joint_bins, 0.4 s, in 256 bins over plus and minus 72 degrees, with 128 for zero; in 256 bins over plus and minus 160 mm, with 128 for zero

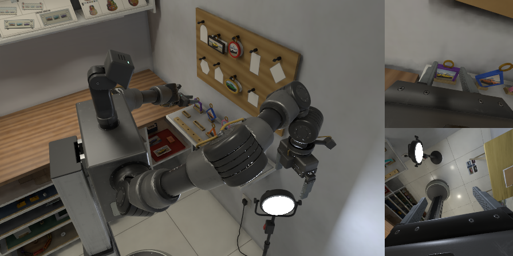R joints -32 147 42 90 -84 45 129, 502 -381 519, 0 0 -100, 0 -100 0, 110. L joints 69 23 129 55 17 -63 -139, 623 703 102, 92 19 -35, 20 -98 0, 52. Torso joints 886. Base. Camera 29 -828 1209, 27 72 -63, 93 -37 -3

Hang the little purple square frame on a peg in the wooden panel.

128 128 128 128 128 128 128 255 124 132 133 112 123 138 131 93 128 128 128 128
